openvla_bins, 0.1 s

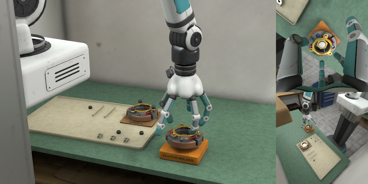R 134 87 1321, 2 93 36, 84 18 -51, 79, tips 0 -46 147, 94 -31 142, 28 37 146, -29 40 148, -94 -31 143. Base. Camera 667, -2 -93 -37

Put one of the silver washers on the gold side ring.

128 128 128 128 128 128 125 128 128 128 131 127 126 127 128 129 128 128 128 125 127 125 128 128 128
